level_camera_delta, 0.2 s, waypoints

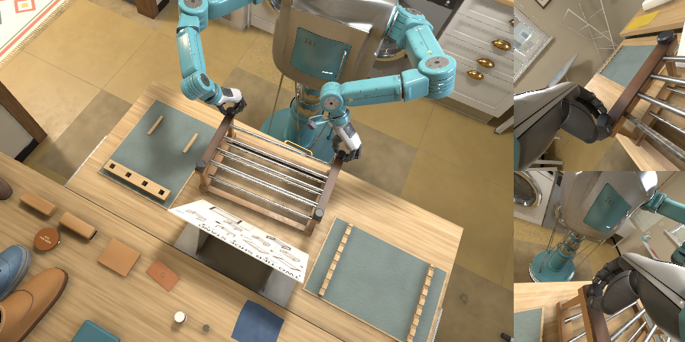R -36 1066 734, 0 100 1, 94 0 34, 23, tips 14 28 124, 24 66 125, 6 67 125. L 333 1064 576, 1 100 0, -77 1 64, 23, tips 15 -28 124, 24 -66 125, 6 -66 125. Base. Camera 1271, 5 90 43, 100 -5 0

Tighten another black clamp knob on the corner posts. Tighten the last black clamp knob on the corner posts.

R499500502500554500485t501512497i499494499m500493498 L501500501500554500485t501493498i499505499m500503499 B500500500
